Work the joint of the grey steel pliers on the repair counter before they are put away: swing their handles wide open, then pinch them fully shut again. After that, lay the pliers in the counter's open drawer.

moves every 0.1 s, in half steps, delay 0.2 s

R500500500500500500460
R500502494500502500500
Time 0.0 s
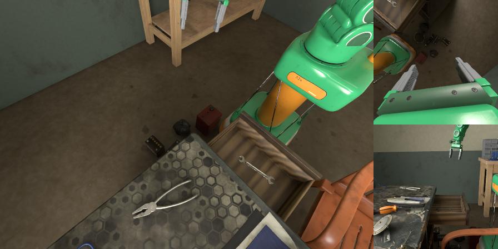C562 R515578377490599487401489490094e568462392

R499506484497504500500
R498512466494510503500
R497518445490516504500
R497522426486522505500
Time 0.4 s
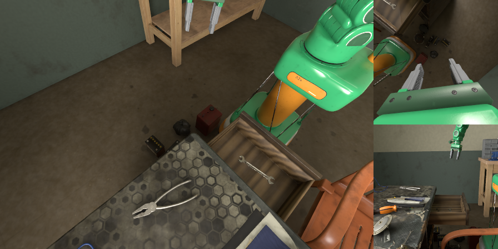C562 R514580372488598484401487496054e568463390

R491526409483526508500
R492530398480528508500
R492532395478530509500
R492532395478532509500
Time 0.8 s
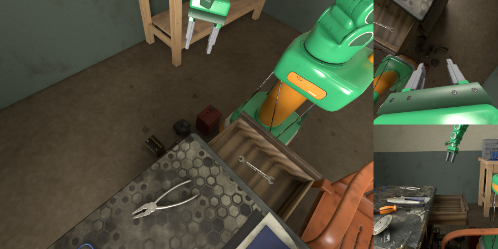C562 R513585355481595477402484514054e566467382

R492530395478530509500
R492528395478530509500
R490528396478532509500
R490528396478532509500
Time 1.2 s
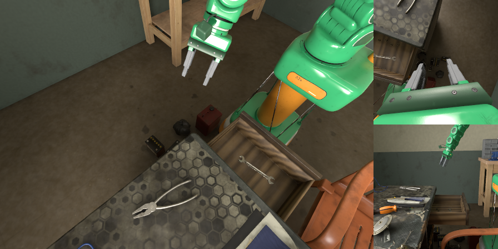C562 R511592333469590469409482538054e563474372

R490530396478530509500
R492532398478530509500
R492530398477530511500
R492528398478530509500e476564448
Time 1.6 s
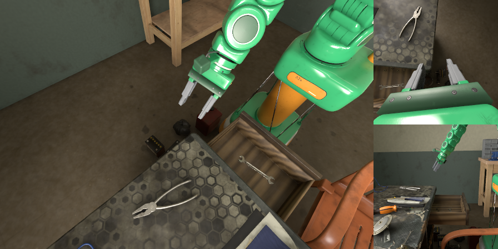C562 R509599311457583465422484560054e559484360

R492530398478532509500e481568439
R492530398478532509500
R493530399478532509500
R493530405480530511500
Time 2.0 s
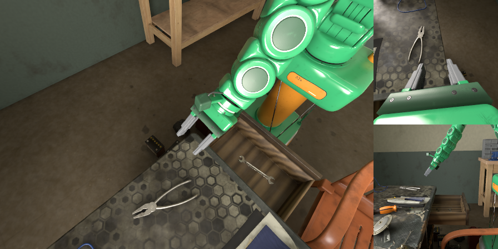C562 R507606289444575465438490578054e555497347

R493526411481528509500e507570425
R494522426484524507500e513554430
R495516445487518507500e513542444
R497508465491510505500
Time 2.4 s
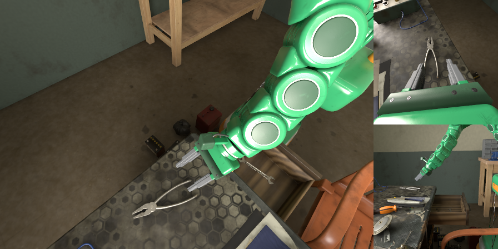C562 R505612270433568469456498590054e555511331

R499502482496504504500
R499500493
hold
hold
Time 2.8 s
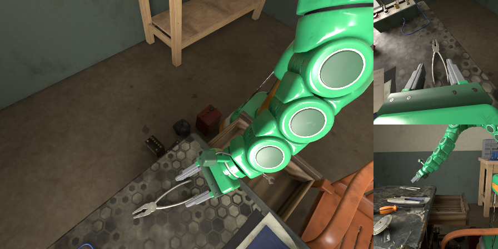C562 R505614265430565470460500592054e557515326

R500500500500500500460
R501510501500500500460
R503522503500500500460
R504536504500500500466
R505546506
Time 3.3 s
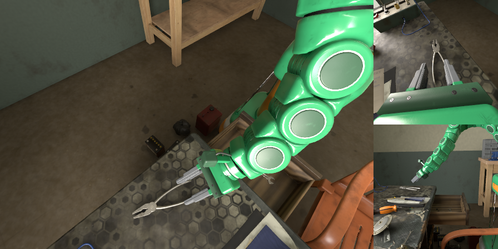C562 R505615265430565470460500592027e556517326

R503542506
R501532504
R501524501
R500520500
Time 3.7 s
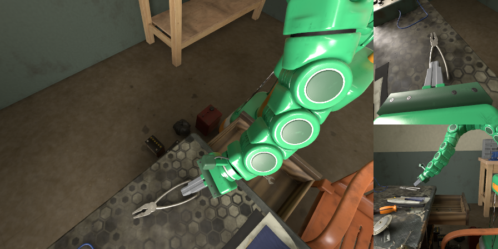C562 R506624266430565470460500592000e554525326

R500518500
R500516500
R500510500
R500504500500498500500
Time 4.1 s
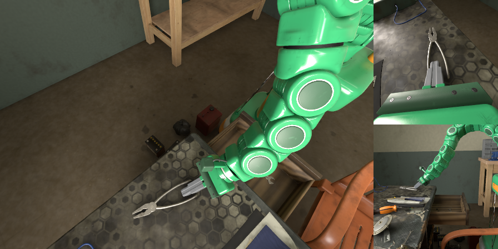C562 R506628266430565470460500592000e554528325

hold
hold
R499500501
R499500501500500500540
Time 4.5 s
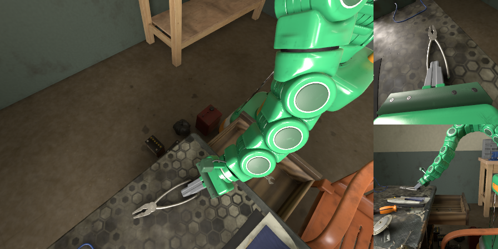C562 R506629266430565469459500591000e554529325

R500498500500500500540
R500498500500502500540
R500500500500500500540
R499500501500500500530
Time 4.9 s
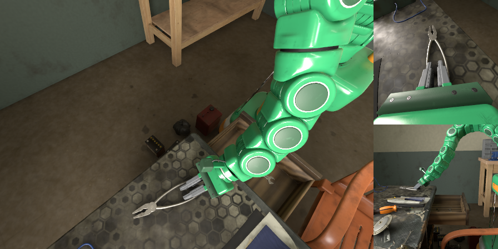C562 R506629266430565469459500591029e554529325

R499502501
hold
hold
hold
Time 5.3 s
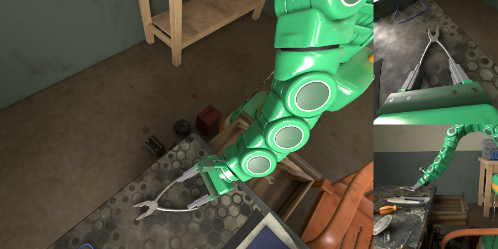C562 R506629266430564469459500591065e554529326

hold
R499496501501500499490
R497486500e503484494
R493476498500502500500e504476493
R487474495
R476480489500504500500
R468488483500506500539
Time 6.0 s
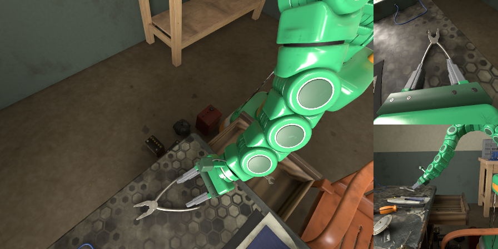C562 R505625266430565469460500592055e554525325

R462496480500506500500
R465506483501504499500
R471514489500504500500
R485520492500502500500
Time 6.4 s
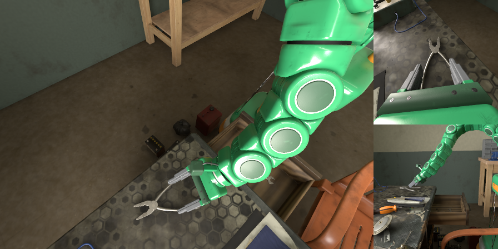C562 R498624263430565472463500593080e554524319

R496520496
R499516499
R500512500
R500508500
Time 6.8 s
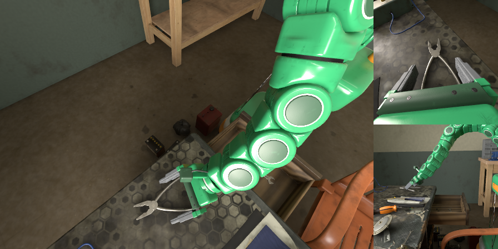C562 R495628261429566473464500593094e554528317

R500504500
hold
R500500500500500500460
R500500500500500500460
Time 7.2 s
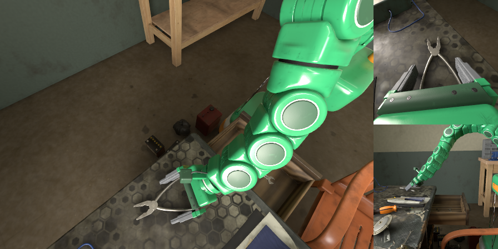C562 R495629261429565473465500593094e554529316

R500500500500500500460
R500500500499500499460
R501500499499500499490
R501502499499500499460
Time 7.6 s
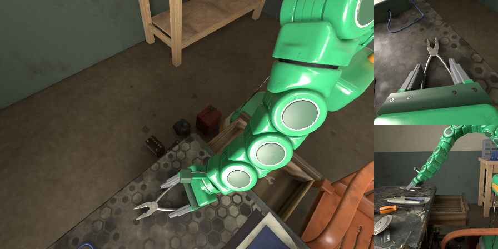C562 R495629262429565474465499594052e554529316

R501502499500500500460
R500500500500500500460
R499500499500500500460
hold
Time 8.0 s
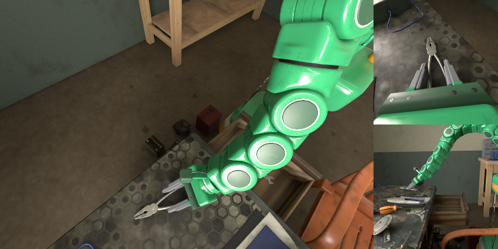C562 R495629262429566474465500594039e554529316

hold
R500500500
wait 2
R500500500500500500512
hold
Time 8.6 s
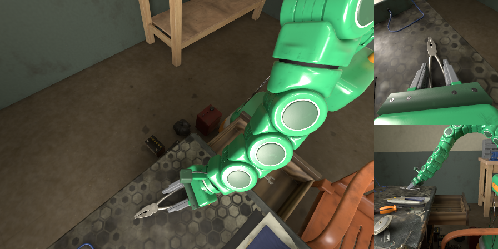C562 R495629261429566474465500594038e554529316

hold
hold
R494498497
R486496494500498500500
R474494486500496500500
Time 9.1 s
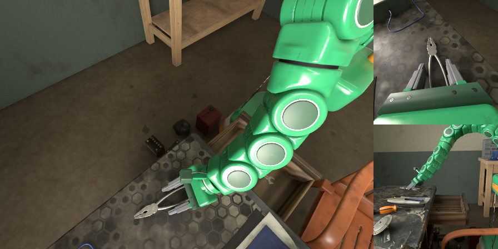C562 R495629261429566474465500594050e554529316

R460494480500494500500
R457498477500492500500
R461502479500492500500
R472502485499494501500
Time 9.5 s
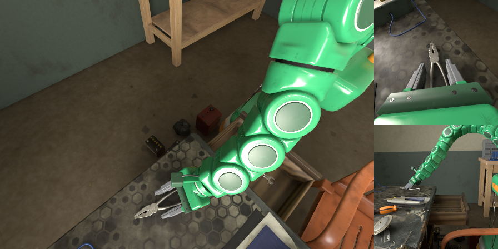C562 R487628257431566471461500592050e552529313

R489504494
R499506499
hold
hold
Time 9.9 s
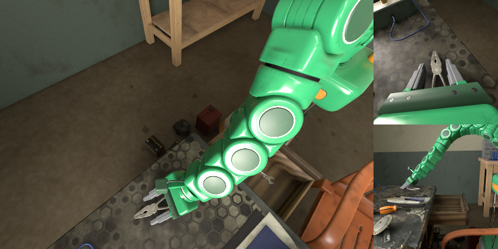C562 R483629256431565469459500591050e550531312

R501500499500500500460
R501500499500500500460
R500500500499500499460
R500500500499500499472
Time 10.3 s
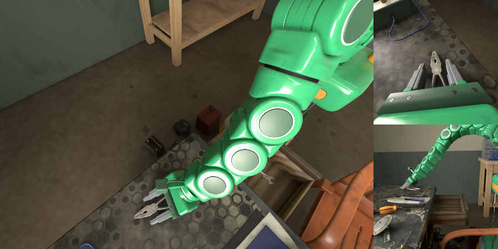C562 R483629255431565469459500591034e550531312

hold
hold
R500498500
R500490500
R503478503
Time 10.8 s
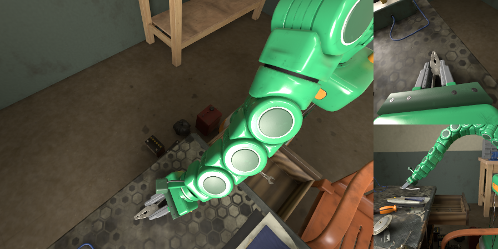C562 R483629255431565469459500591024e550531312

R507466504
R511460506
R513462507e504460507
R511472506e504470504
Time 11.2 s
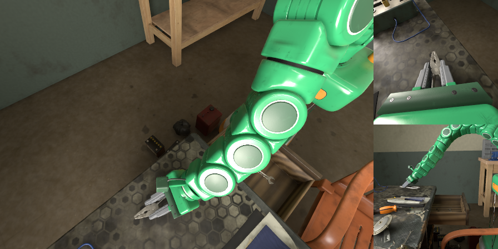C562 R484624256431565469459500591024e551526315

R507484504
R504492502
hold
hold
